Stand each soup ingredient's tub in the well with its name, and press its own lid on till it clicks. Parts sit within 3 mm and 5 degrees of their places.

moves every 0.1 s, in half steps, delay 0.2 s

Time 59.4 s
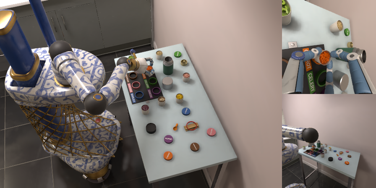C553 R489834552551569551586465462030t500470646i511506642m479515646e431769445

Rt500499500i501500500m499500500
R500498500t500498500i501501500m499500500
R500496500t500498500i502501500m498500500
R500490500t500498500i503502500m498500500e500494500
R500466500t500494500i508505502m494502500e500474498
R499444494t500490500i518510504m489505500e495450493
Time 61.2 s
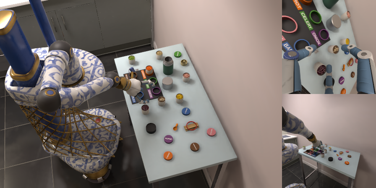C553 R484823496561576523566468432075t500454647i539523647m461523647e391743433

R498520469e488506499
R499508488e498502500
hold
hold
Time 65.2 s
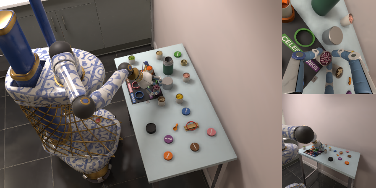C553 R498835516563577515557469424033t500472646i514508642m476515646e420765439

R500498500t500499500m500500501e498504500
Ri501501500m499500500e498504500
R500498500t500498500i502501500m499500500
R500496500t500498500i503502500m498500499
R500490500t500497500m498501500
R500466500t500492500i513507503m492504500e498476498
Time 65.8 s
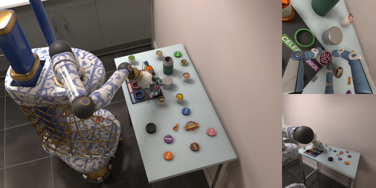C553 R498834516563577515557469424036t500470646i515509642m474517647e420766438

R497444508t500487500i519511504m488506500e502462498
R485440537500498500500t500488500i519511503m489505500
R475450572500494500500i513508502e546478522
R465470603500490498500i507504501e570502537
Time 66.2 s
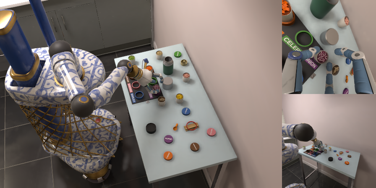C553 R498830516563577515556469424049t500464646i522513644m470519647e420761438

R461490620500486498500e590518553
R472500628500484498500i502501500e600528571
R494500630500482498500m499500500e602524585
R521500629502482496500e595516594
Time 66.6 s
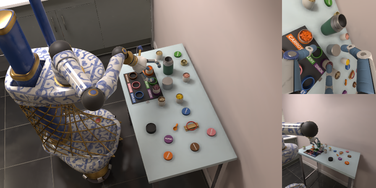C553 R491821536562576519561468427074t500455646i538522647m461523647e433760446

R541500626502482496500e583508595
R558504618500482496500e569510593
R568510605500484498500e554516585
R555524581502488498500
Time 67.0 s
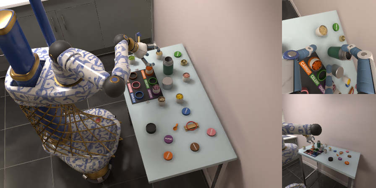C553 R493821560561575526568468434075t500454646i539523647m461523647e453763465

R532536554
R513528528
R505512509500498498500
hold
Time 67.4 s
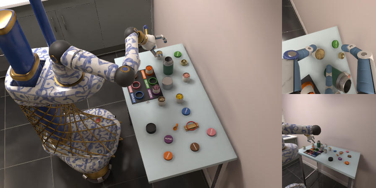C553 R504826581559574532574467441075t500454646i540523647m461523647e462767481

hold
hold
hold
R500516498t500505500i495497500m505497500
R500532496t500511500i490494500m510495500
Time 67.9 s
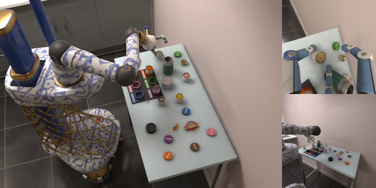C553 R505827582559574533574467442075t500454646i540523647m461523647e462768482

R500538496t500512500i490494500m510494500e496528500
R500530498t500512500i489494500m510494500e496526500
R500520500t500512500i489494500m510494500
Rt500512500i489494500m510494500
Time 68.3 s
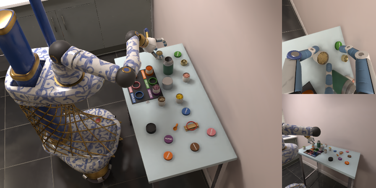C553 R505832582559574533574467442061t500462646i534520647m466520647e462771482

Rt500500499i499499499m501499499
Rt500501498i498498498m504495497
Rt500505497i495497496m508491495
Rt500507498i493496497m509492496
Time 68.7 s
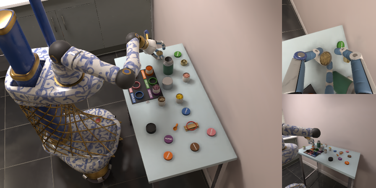C553 R505835582559574533574467442039t500472647i521513647m475517648e462773482

R500494500t500509497i493496497m509492496
R498486498
R494466485500504500500m508490497
R486446470500510500500i499500500e494470481
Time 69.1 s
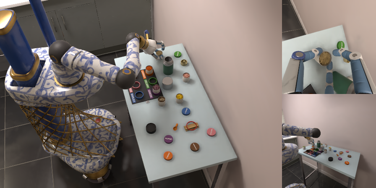C553 R505835582559574533574467442034t500472646i516509643m476516646e462773482

R476434449500526500500e491472475
R468436434500540502500e492474481
R463450425500550502500e495484489
R463468425500552500500m507489496e497496492
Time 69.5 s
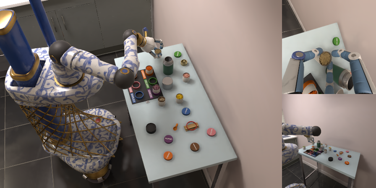C553 R502825576562574528569467436032t500472646i514508642m477516646e461768478

R465484425498552500500e500504500
R467494427498552500500e503502506
R468500432498552500500m506488496e507484509
R468500434498552500500e510462513
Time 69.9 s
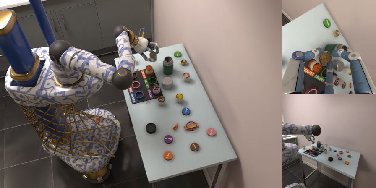C553 R495818559567574505543467416032t500472646i514508642m477516646e459766475

R468500434498552502500
R470500432500552502500
R470500430500552500500e503430510
R469500428498552500500e502402514
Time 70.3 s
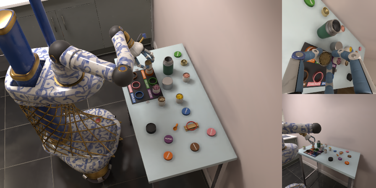C553 R488818544564574481510467406033t500472646i514508642m476515646e460762476

R467500425498554502500e495420505
R465506423500552502500e489446495
R464518415500552502500e483444492
R462530415500550502500e482442496
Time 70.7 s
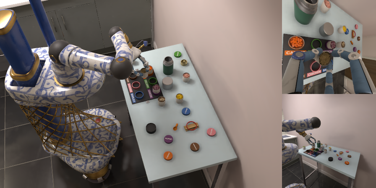C553 R483818531555574462480467408033t500472646i514508642m475515646e460749477

R468544430500538502500e489454505
R478548451500522502500e497468512
R489532474500510500500e501486510
R497512492e501494506
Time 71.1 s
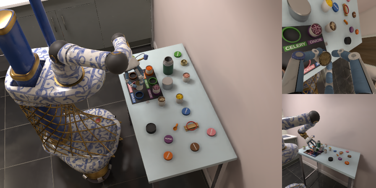C553 R475823513538574445449467420033t500472646i514508642m475515646e457738476

hold
hold
R505500495
R507500491
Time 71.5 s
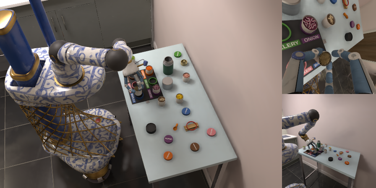C553 R473828508535574442444467424033t500472646i514508642m475515646e457736477

R505504493
R502508496
R500512500
R500516500
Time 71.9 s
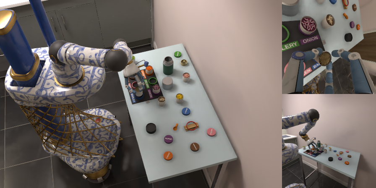C553 R474829507535574443444467424033t500472646i514508642m475515646e456736476

R500518500
R500518500
R500514500
R500510502
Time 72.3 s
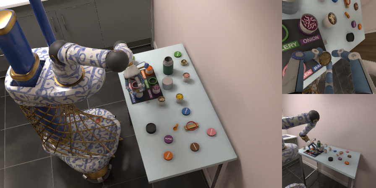C553 R474832507535574442444467424033t500472646i514508642m475515646e457738477

hold
Rt500508498m506488496
hold
hold
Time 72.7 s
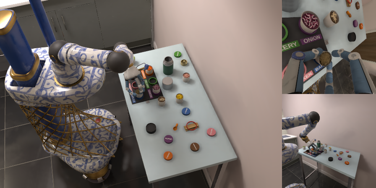C553 R474834507535574442444467424032t500472646i514508642m476516646e458740478

Rt500504499m504494498
R500500500t500500499m501500500
Rt500499500i501501500m499500500
R500498500t500498500i502501500m498500500
R498496500t500498500i503502500m498500500
R498490500t500497500i503502500m497501500e497498496
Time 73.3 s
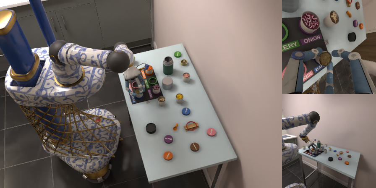C553 R474834507535574443444467424035t500471646i514509642m475517646e458740478

R500466500t500491500i513507502m492503500e489480493
R504446498t500486500i519511503m488506500e479460487
R524450489500492500500t500487500i519511503m489505500e472456482
R542468483500482502500i513507502e469462474
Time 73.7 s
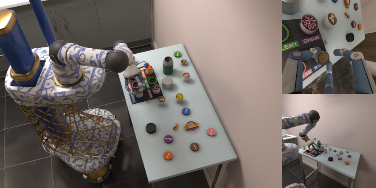C553 R474829507535574443444467424049t500464646i522513644m469519647e457738477

R547484481500468502500i507504501e465468470
R536492484500458500500t500499501i504502501e462472465
R530496486500454500500e458474463
R528498485500452500500
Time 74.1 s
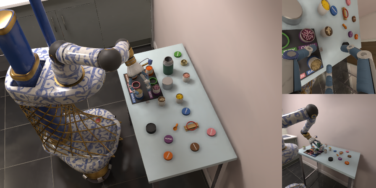C553 R482824504543575449458466416074t500454646i538522646m461523646e451730472

R526500485500452500500
R524498487500452500500
R524500487502454500500e443480459
R526500487502454500500e441484459
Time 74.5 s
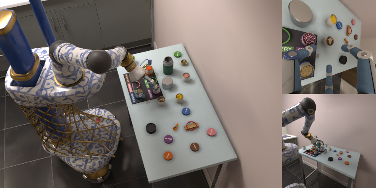C553 R488823502557575466489466407075t500454647i539523647m461523646e442724464

R526500487502452500500e440482464
R526500487500452502500e443482471
R528500485500454502500
R532502486502454500500
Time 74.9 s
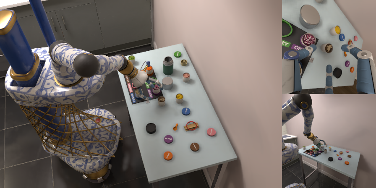C553 R494823500564575487521467408075t500454647i539523647m461523646e430720457

R532504484502452500500
R534506484502454502500
R534514484502466502500
R530522488502480500500
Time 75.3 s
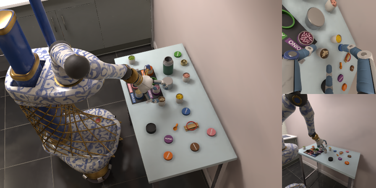C553 R500824498564576509551467420075t500454647i539523647m461523646e422717453

R519518492500490500500
hold
hold
hold
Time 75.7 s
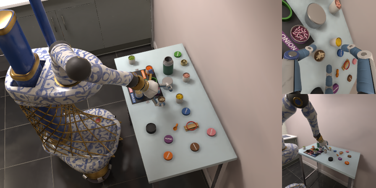C553 R506828496562577518561467428075t500454647i539523647m461523646e423719452

R498516504502502500500t500503500i497498500m502498500
R495532507t500509500i493496500m507496500
R497536506t500512500i490494500m510494500
R500530502t500513500i489494500m510494500
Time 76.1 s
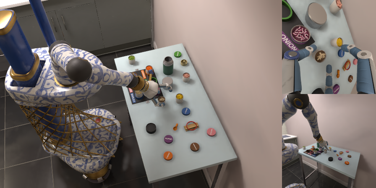C553 R505830497562576518561468427073t500455647i538522647m461522646e423720452

R500520500t500513500i489494500m510494500
Rt500513500i489494500m510494500
R498502500t500506500i494496500m510494500
Rt500499499i495497500m499500500
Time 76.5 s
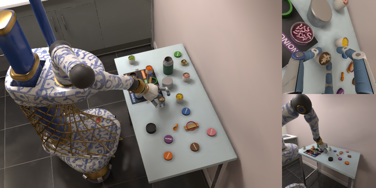C553 R505835497562576518561468427044t500471647i526515647m473516647e425727449

R500500500t500505498i497498499m503495498
Rt500510497i494496497m507492496
R500494500t500513496i491495495m512490495
R500484500t500512496i492495496m513490495
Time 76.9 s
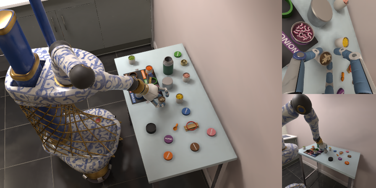C553 R505835497562576518561468427039t500472647i520512647m474517648e425727449

R500464502500502500500m512488494
R499444508500506500500i498499499
R496426530500516500500m510486495e493434537
R493422560502528500500e509432556
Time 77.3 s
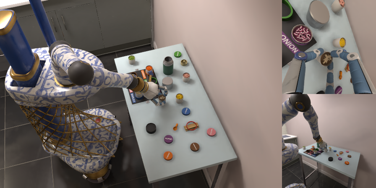C553 R505830497562576517560468427030t500475647i511506642m476519647e424724450

R485448589502540500500
R479480608500544500500
R467498609500546500500
R453500603500546500500e597522584
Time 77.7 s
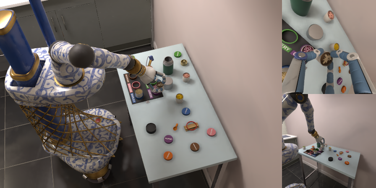C553 R503818510564576504542469415029t500475647i511506642m476519647e427711461

R441500591500546500500m509485495e590526592
R430502580500546502500e579526598
R415502568498546502500e568528603
R402504561498546502500e562532606
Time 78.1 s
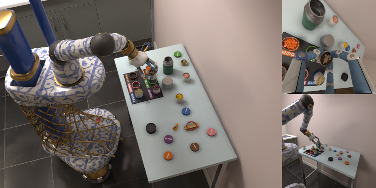C553 R494817528563576485516469406029t500475647i511506642m476519647e446714478

R397516548500544500500e556542606
R405532537500538500500e550552599
R437548523500526502500e539560575
R471556511500516502500e529556546
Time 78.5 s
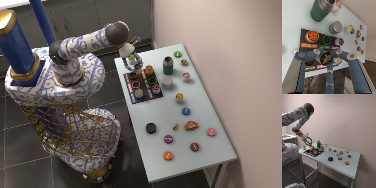C553 R472819540554576464483468407029t500475647i511506642m476518647e458721499

R492540501e516536520
hold
R500502500
hold
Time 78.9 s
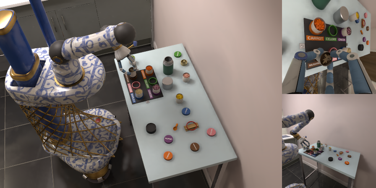C553 R466828542550576459474468409029t500475647i511506642m476518647e464731511

R500500502
R501500506
R503500510m509484495
R501504508
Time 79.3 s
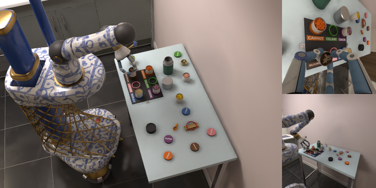C553 R466828542550576459474468409029t500475647i511506642m476518647e465731511

R500510502
R500516500
R500518500
R500518500
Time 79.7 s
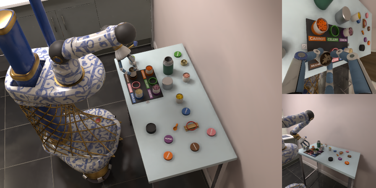C553 R466830544550576459474468409030t500475647i511506642m475517647e465732512

R500518500
R500514502
R500510500
R500506500
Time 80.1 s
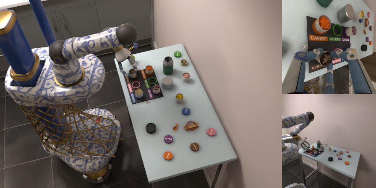C553 R466833544550576459474468409030t500475647i511506642m475518647e466735514

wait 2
Rt500505498m505493498
R500500500t500499500m500499500
R500498500i501501500m499500500
Rt500498500i502501500m498500500
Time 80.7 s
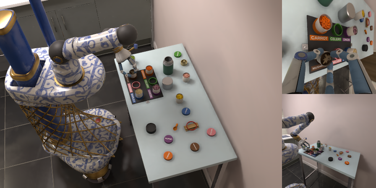C553 R466834544550576459474468409030t500475647i511506642m475518647e466736514

R500496500t500498500i503502500m498500500
R500490500t500497500m497500500e499498494
R500466500t500492500i513507503m492502500e492478487
R502442498t500487499i519511504m488504499e483456478
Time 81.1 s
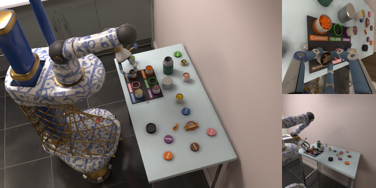C553 R466834544550576459474468409034t500472647i512507642m473520647e466736514

R525424497500496500500t500484500i523513504m486505500e472436462
R549416494500490500500m491503499e462428447
R563410492500482498500i510506501m497501500e451424436
R570404488498474496500m501499499e440424430
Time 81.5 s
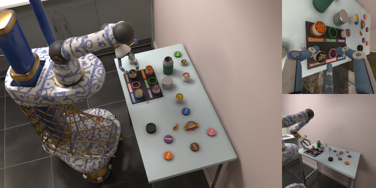C553 R468823544550577460475468409063t500459647i529517646m462523647e463727509

R578404487498468496500e433430425
R582410488498466496500m501499500e433446425
R594424487498462496500e440466426
R605442485498460496500e454488430
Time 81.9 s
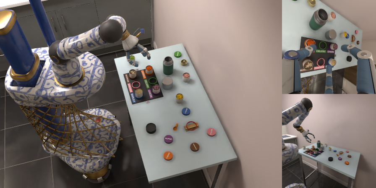C553 R482804542557576468490468406076t500454647i539523647m460523646e451712494

R615464482500458496500i501500500e472510434
R619482482500456496500e487526442
R621494482500456496500e498538451
R623502483499456494500e507548459
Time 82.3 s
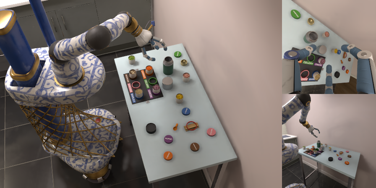C553 R504792540565575485516468407076t500454647i539523647m460523647e442708480

R619522482501458494500e518558466
R611544483500460496500e529566475
R582576488500462496500e531578476
R551604492500464496500e529586475
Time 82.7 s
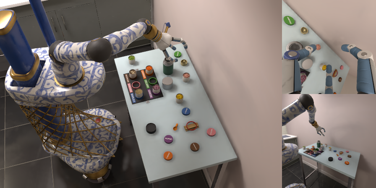C553 R526791538568573503540466415076t500454647i540523647m460523647e443717471

R523622495500466496500e523588475
R506622499500472498500e519588478
R498604502500480498500
R498580504
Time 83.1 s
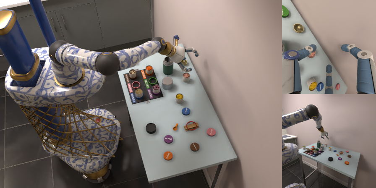C553 R542810535566572523562465430076t500454647i540523647m460523647e449733467

R496544502500496500500
hold
R498502500
hold
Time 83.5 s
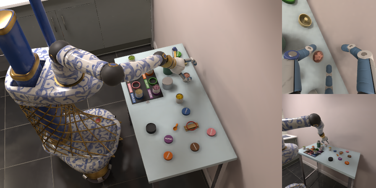C553 R542826536564571529568465436076t500454647i540523647m460523647e452746465

R500502502t500503500i497499500m502499500
R498516504t500509500i493496500m507496500
R495532505502500500500t500513500i489494500m510494500
R496538503t500513499i489494500m510494500
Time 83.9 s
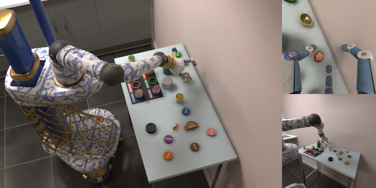C553 R542827536564571529568465436074t500455647i539522647m461523647e452746465

R498532500t500513499i489494500m511494500e502536496
R498522500t500513500i489494500m511494500
Rt500507500i491495500m511494500
Rt500498500i495497500m499499500
